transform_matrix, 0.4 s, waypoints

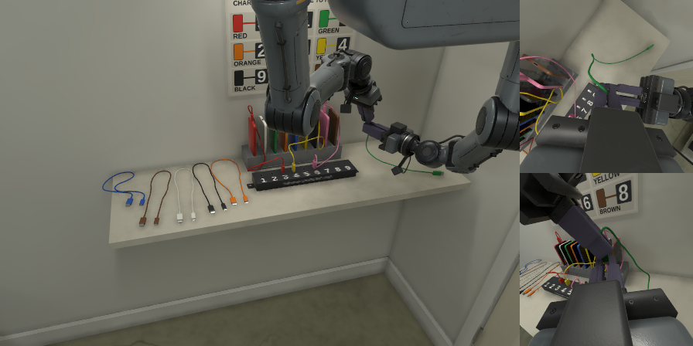R 398 -186 961, 91 42 0, 42 -91 0, 11. L 406 -180 994, 21 -45 -87, -90 -43 0, 6. Base. Camera -553 434 1514, 80 -23 -56, -27 -96 1
right matrix: 0.004 0.418 0.908 0.398 -0.003 -0.908 0.418 -0.186 1.000 -0.004 -0.002 0.961; gripper: 0.011
left matrix: 0.369 -0.905 0.213 0.406 -0.784 -0.426 -0.451 -0.180 0.499 0.000 -0.867 0.994; gripper: 0.006
base: 0.000 0.000 0.000

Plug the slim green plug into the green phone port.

right matrix: 0.004 0.419 0.908 0.399 -0.003 -0.908 0.419 -0.185 1.000 -0.004 -0.003 0.961; gripper: 0.000
left matrix: 0.368 -0.905 0.212 0.406 -0.785 -0.425 -0.452 -0.180 0.499 0.000 -0.867 0.994; gripper: 0.000
